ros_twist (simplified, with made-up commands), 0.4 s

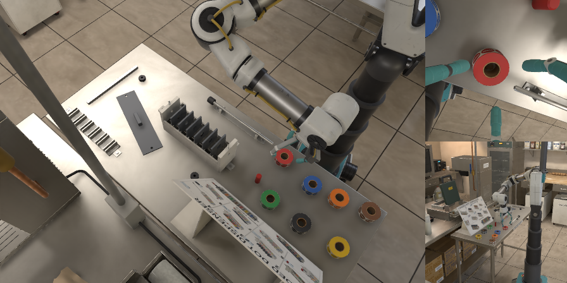R 313 -151 66, -5 -24 -97, -21 -95 24, 78, tips 0 -46 200, 39 23 199, -39 22 200. Base. Camera 855 -137 998, -43 -22 -88, -48 87 1

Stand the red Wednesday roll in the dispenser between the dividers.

twist: {linear: {x: 0.001, y: -0.001, z: -0.029}, angular: {x: 0.00, y: 0.00, z: 0.00}}
gripper: {position: 0.078}
thumb: {thumb_x: 0.000, thumb_y: 0.000, thumb_z: 0.000}
index: {index_x: 0.000, index_y: 0.000, index_z: 0.000}
middle: {middle_x: 0.000, middle_y: 0.000, middle_z: 0.000}
cmd_vel: {linear: {x: 0.000, y: 0.000}, angular: {z: 0.000}}
